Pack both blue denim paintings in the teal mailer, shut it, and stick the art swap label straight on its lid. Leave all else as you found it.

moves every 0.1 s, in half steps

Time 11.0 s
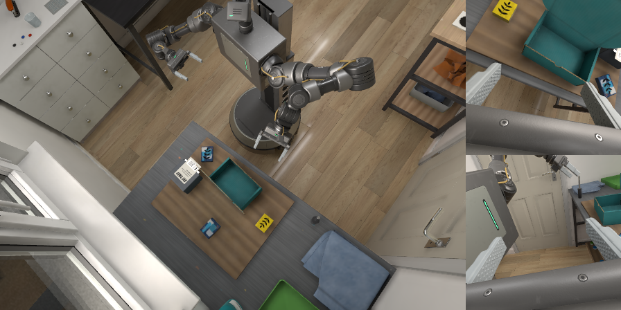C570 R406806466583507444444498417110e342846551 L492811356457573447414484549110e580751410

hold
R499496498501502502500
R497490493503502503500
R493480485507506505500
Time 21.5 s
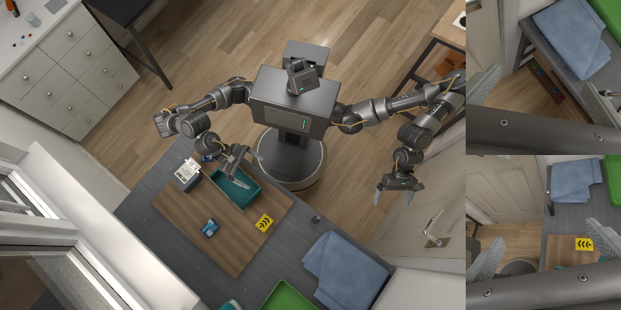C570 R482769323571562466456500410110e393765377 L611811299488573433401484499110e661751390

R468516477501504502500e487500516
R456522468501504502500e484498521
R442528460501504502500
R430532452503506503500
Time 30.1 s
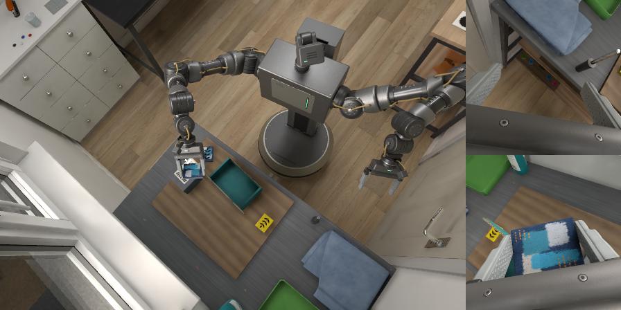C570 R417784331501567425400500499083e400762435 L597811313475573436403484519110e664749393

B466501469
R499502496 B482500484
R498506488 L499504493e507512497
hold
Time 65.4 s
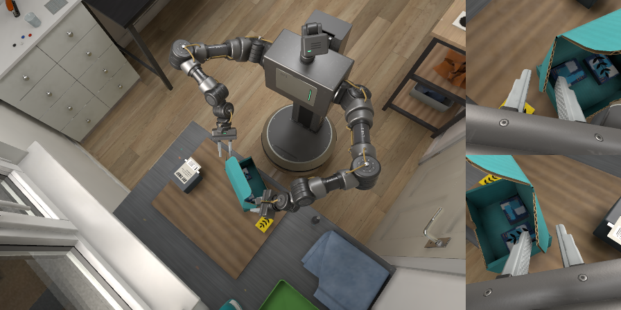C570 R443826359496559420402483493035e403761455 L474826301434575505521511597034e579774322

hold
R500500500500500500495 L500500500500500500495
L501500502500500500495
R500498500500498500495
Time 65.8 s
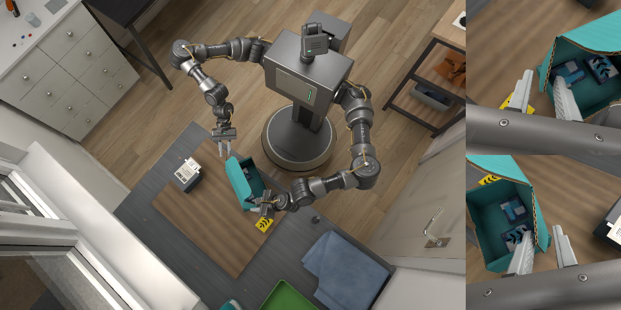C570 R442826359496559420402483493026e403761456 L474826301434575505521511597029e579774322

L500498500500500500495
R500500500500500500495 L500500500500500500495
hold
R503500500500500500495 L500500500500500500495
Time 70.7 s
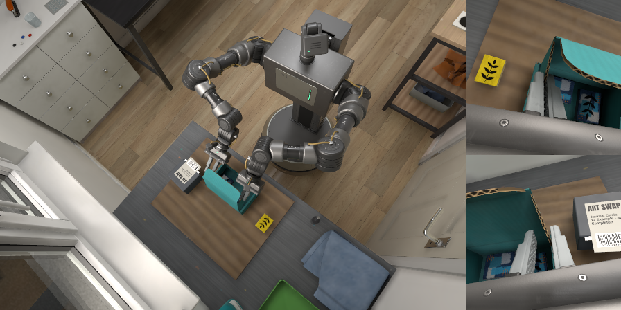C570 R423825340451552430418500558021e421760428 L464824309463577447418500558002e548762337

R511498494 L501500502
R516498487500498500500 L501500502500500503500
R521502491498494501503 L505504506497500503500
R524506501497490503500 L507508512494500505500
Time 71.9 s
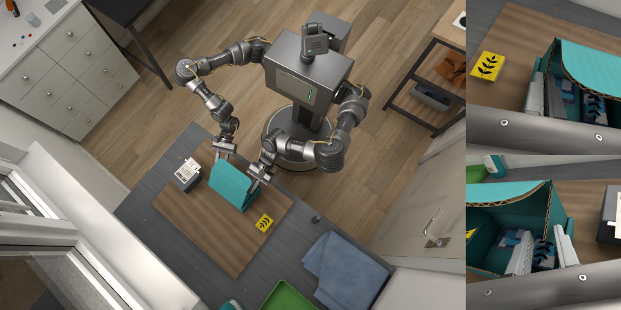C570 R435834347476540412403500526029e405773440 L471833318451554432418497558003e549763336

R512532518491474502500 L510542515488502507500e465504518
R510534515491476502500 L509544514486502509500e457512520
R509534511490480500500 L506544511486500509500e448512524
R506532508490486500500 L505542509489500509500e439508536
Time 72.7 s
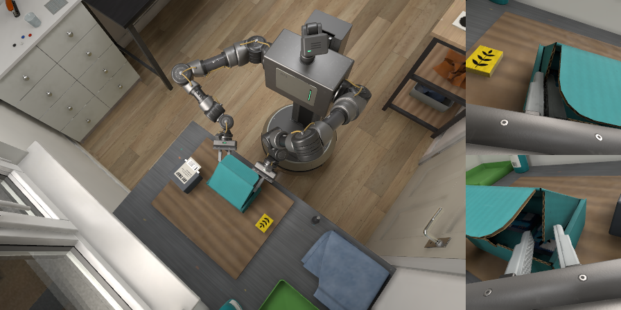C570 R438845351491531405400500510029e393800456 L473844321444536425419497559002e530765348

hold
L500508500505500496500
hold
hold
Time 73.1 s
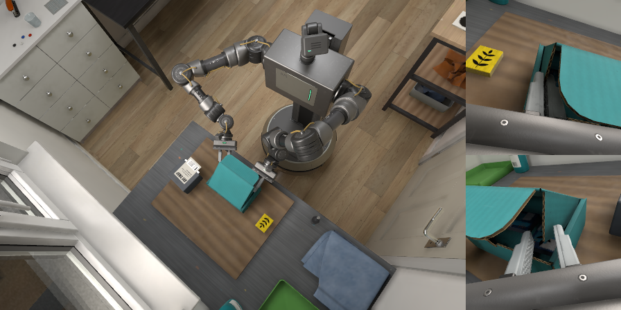C570 R438845351491531405400500510029e393800456 L473844321444536425419497559002e530766348

R499498506
R498496517
R498494535
R496490549
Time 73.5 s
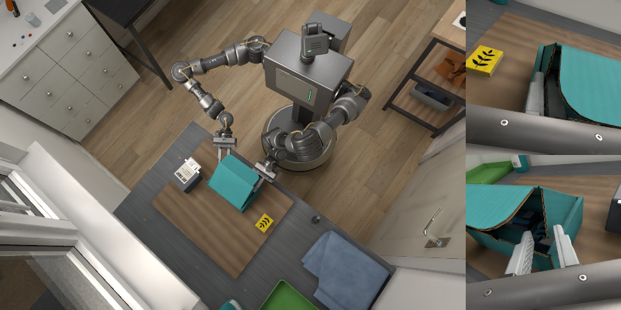C570 R438844356491531405400500509029e392800459 L473844321444536426419497559002e530765348

R488478559503496503500
R482462554505490506500e489436566
R483438539512482511500e501396558
R495420522516476513472e514378545
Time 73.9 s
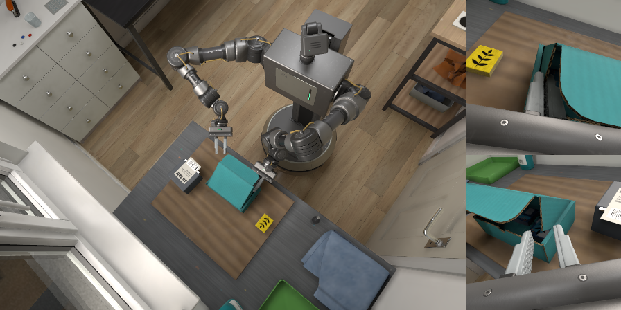C570 R435836366496534406400495502029e390790472 L473844322444536425419497559002e530765348

R527422499517476515500
R562434475517478515500
R586460451516480513500
R593482437513484513500e562422393
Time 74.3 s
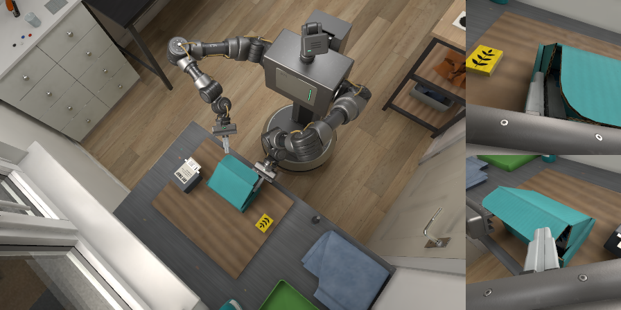C570 R446823362507544410402486485000e397768465 L473844322444536425419497559002e530766348

R592500433510486510500e567444389
R588506431509486508500e566460395
R579512433509486508500e562478405
R569516442506488508500e554490420
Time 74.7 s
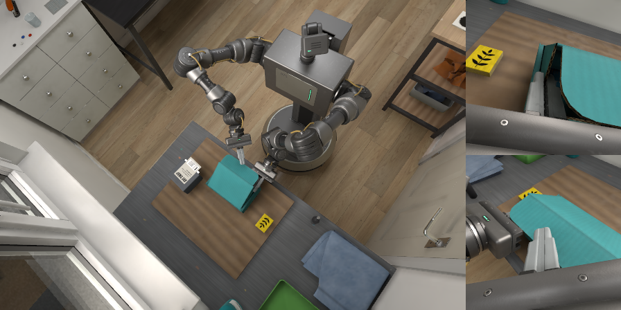C570 R465824347513551415406481473000e410759444 L473844322444536425419497559002e530765348

R544524459504492505500
R524526475503496503500
R507524489
R499516498
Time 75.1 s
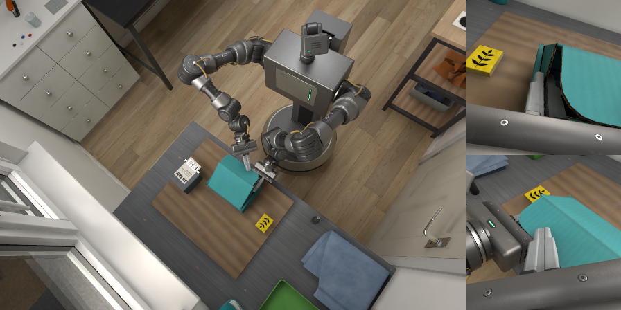C570 R470828342515553416407479471000e415760435 L473844322444536426420498559002e530766348

hold
R497506500
hold
hold
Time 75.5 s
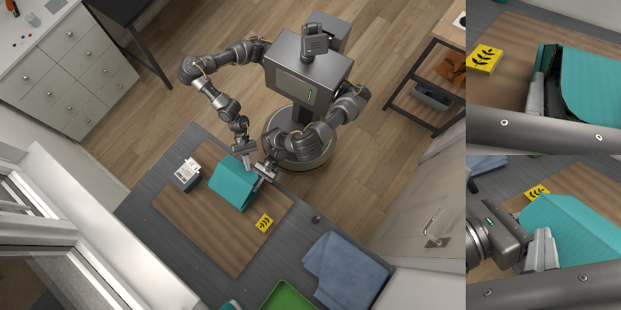C570 R470829342515553416407479471000e415761435 L473845322444537426419497559002e530766348

hold
L500500500500500500500
hold
hold
hold
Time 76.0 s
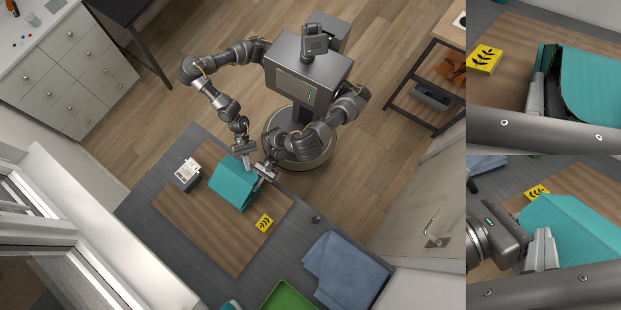C570 R470829342515553416407479471000e415761435 L473845322444537426419498559002e530766348

L502502499502500499516
L503502497
L504502499500502497500
L507500502500504497500
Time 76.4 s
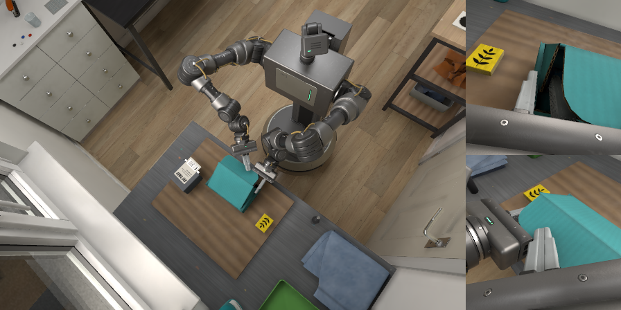C570 R470829342515553416407479471000e415761435 L473845321444538426420498559018e531765347

L509496511499508498500
L514494520499512498500
L521494526499520498500
L528494529500526497500
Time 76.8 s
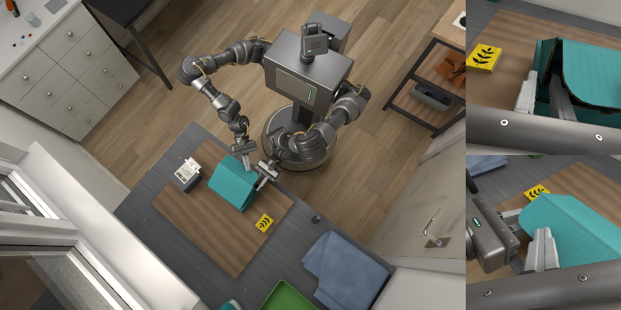C570 R469829342515553416407479471000e415761435 L476844325439538431425500566018e534763345

L529494517502528499500
L525492503502524499500
L525490493503522500500
L523480481504522499500
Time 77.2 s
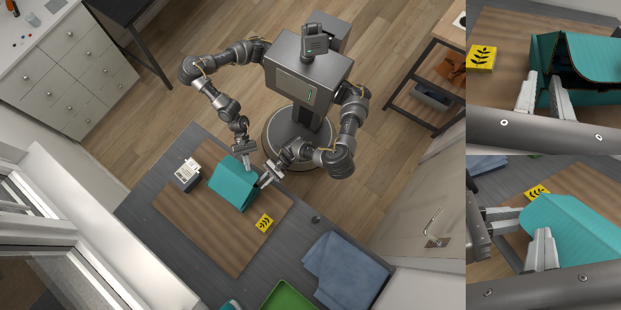C570 R470829342515553416407479471000e415761435 L481843326429540442437500578018e561768329

L526466459509524498500e702558444
L518452439516526495500e666524479
L499440426524522491500
L470438429528518487500
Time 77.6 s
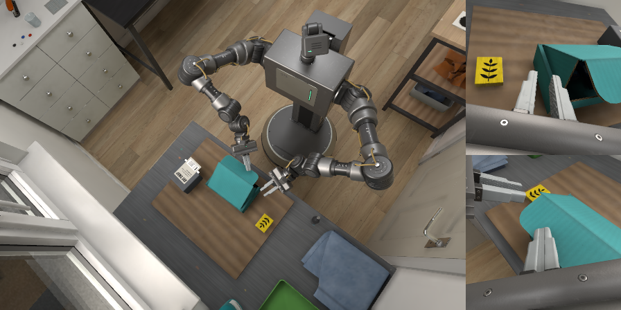C570 R470829342514553416407479471000e415761435 L485834315423548458450494586018e593773322

L438442442532516482500
L411456464533516481500
L395474485532516482500
L392502503533516483540e376496516
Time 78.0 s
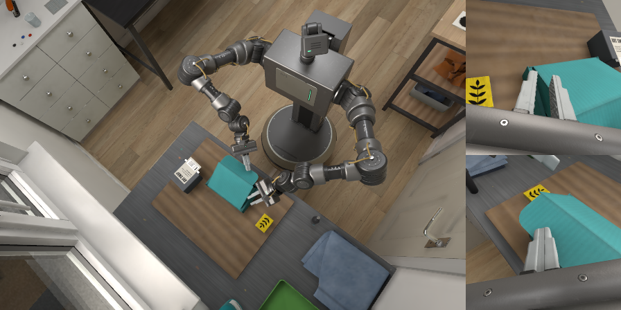C570 R470829342514553416407479471000e415761435 L471825307425562477457481588018e581766325

L395524513533516483540
L403540520532516482540
L411548524532514482540
L418550523532514482527
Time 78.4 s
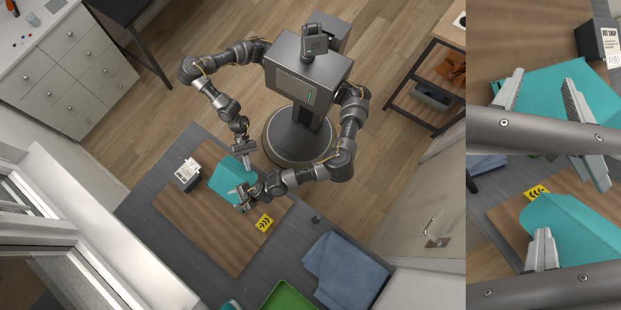C570 R470829342514553416407479471000e415761435 L450831310433574501464466587052e554771330

L425548522531514485500
L437540520526512487500
L456528515518508490500
L475516510511504494500
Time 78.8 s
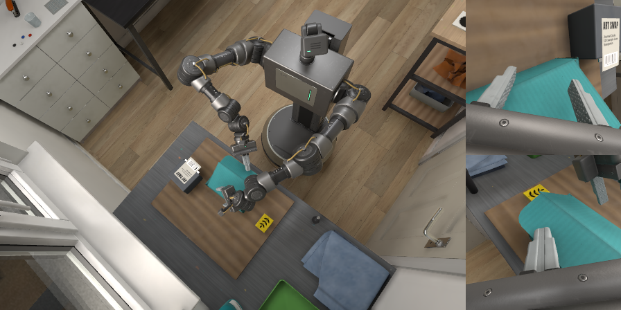C570 R469829342515553416407479471000e415761435 L435841315443579524468452581072e530783341

L490506503
hold
hold
hold
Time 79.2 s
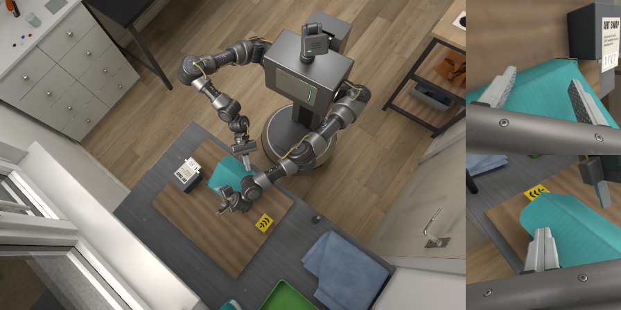C570 R470829342515553416407479471000e415761435 L434842315444579526467451581072e526786343

L501504502500502500500
L504510505498502501500
L506520508498502501500
L509522508498502501500
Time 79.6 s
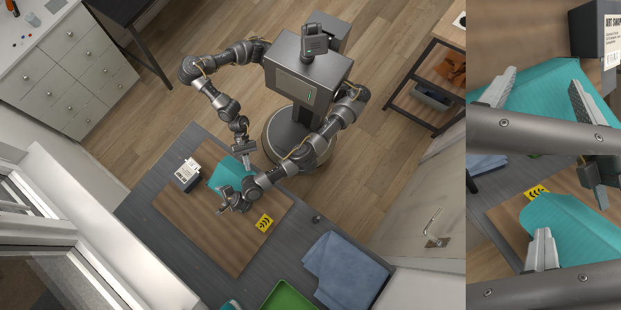C570 R469829342515553416407479471000e415761435 L434844316444579526468451581072e528786342

R499506498 L508520509
R496512498500498500500 L506516508500502500500
R492520496 L504510505
R491526495500498500500 L501506504
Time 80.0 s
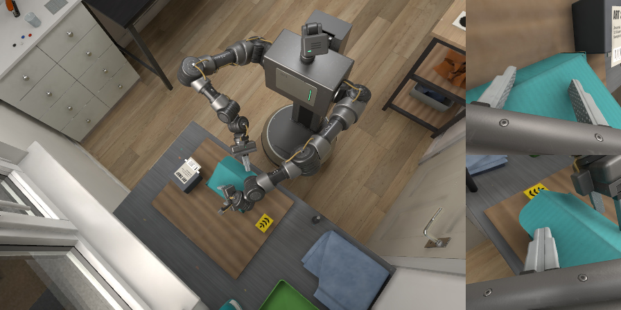C570 R469830342515553417407479470000e414764435 L436847317444579526470451582072e530786339

R490530490 L500504503500502500500
R489530486
R486528483 L500504503498502501500
R484528480
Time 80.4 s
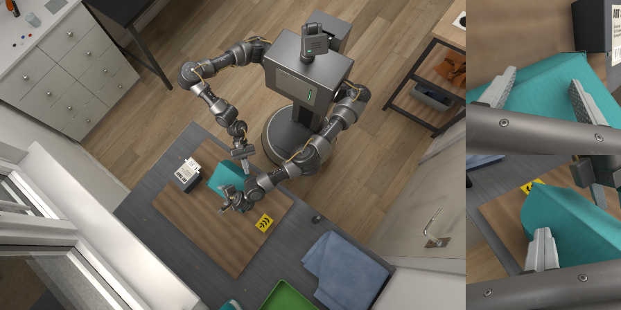C570 R467837340516553417407479469000e412770433 L436847318444579526471452583072e531786339

R482524478 L500504503498502501500
R484522480 L500504503500502500500
R486516483 L500504503500502500500
R490512488
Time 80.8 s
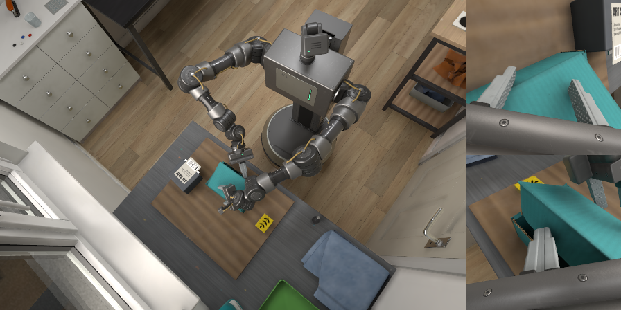C570 R465841337516553417407479469000e411774432 L436847318444579526472453583072e531786339

hold
L498504501
hold
hold
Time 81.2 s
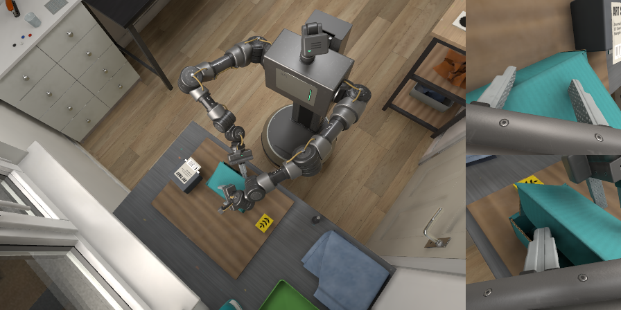C570 R464841336516553417407479469000e410775432 L436847318444579526472453584072e531786339

R495506497 L500506503502502499500
R496510498 L500508503500504500500
R497518500 L500510503498504501500
R498522501e502508493 L500512503497504500500
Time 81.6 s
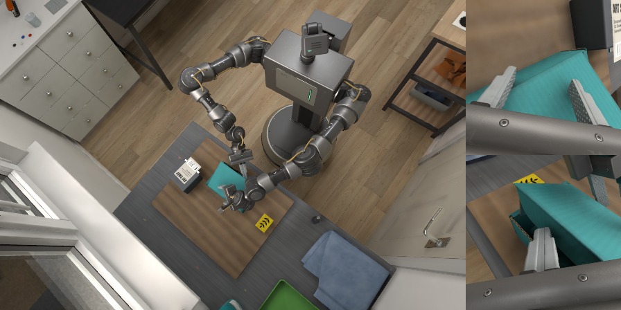C570 R465843336516553417407479469000e410776431 L436848318444579526475454585072e531786339

R503520507e502502496 L499516506496508501500
R507510512 L498518507494510502500
R511498517 L501522507494510502500
R512486518 L502528506494510502500
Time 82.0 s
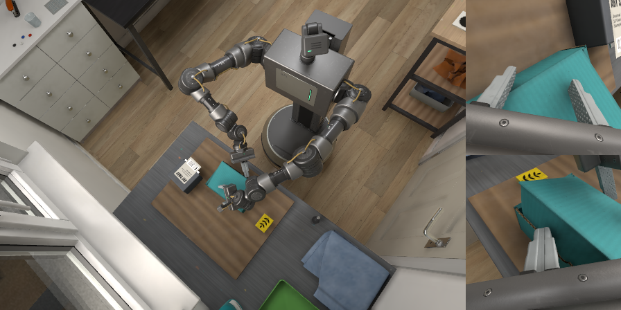C570 R466845339516553417407479469000e410776431 L436849319443578526481457588072e532786338

R514482517 L501534504494510499500
R515486519 L498528501494508499500
R511490514 L498522501
R508494509 L499516498497502500500
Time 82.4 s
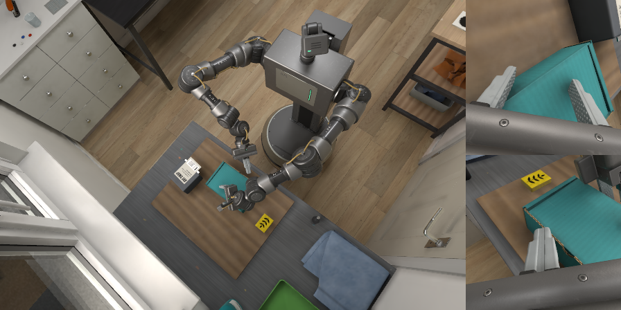C570 R469842342515553417407479469000e411773432 L435852319443578527485459590073e531788338

hold
R500500500 L500516500
hold
hold
hold
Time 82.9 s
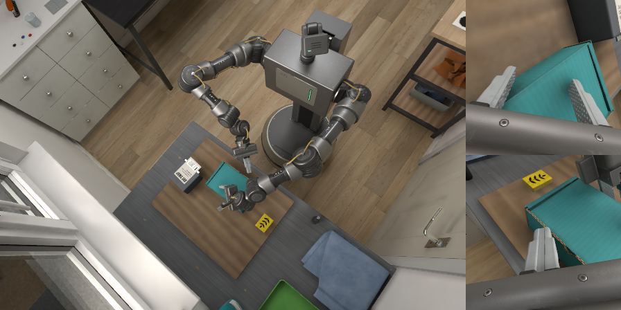C570 R469842343516553417407479469000e411772432 L435852319443577527486458590073e532789338

hold
hold
R497502497
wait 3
R496500501500502497500 L499512498
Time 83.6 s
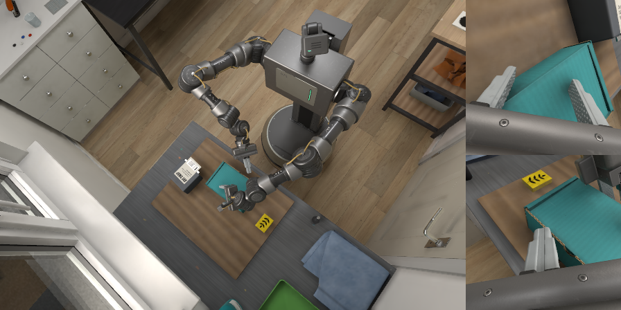C570 R469842343516553417407479470000e411773432 L435852319443577527486458590073e532789338

R491500502498504494500 L499508498
R484498503497510490500 L497500497
R480496504497514487500 L495488494
R474494506496518483500 L492466491
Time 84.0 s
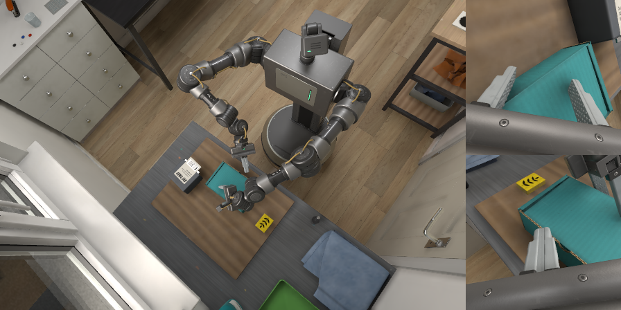C570 R466841344513550415404486477000e409774434 L435851318444578527486459590072e531788339

R469492510492522478500 L494444489496498501500
R466490512493526475500e478516523 L512432496491496502500
R464490513491526474500e481512524 L534436501487494506460
R463492512491526474500e481514524 L562450509482494510460
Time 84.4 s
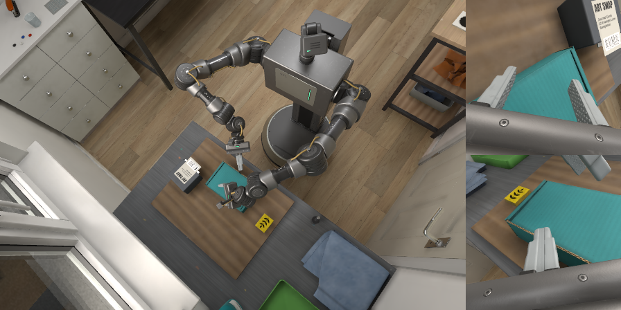C570 R459840346506544410400503495000e405777438 L438838318441578519484465592068e536778337

R463492512491528474500e481518524 L579468515479492512460e627452443
R463492512493528475500 L585478522477492513460e626464452
R462492513491528474500 L583482526477492513460
R462494513493528472500 L584482527477490513467
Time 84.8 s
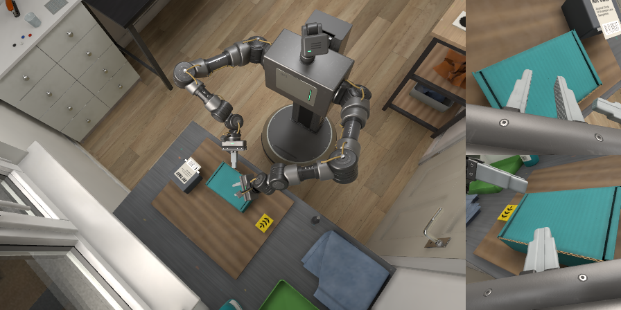C570 R451838348496538408403522514000e401780443 L455833321433574503480479596024e561770328

R462494513493528472500 L583482526479490512500
R463494512491526474500 L583480526478492510500
R463496512491526474500 L581482524478492510500
R462498513491528474500 L576482523479492512500
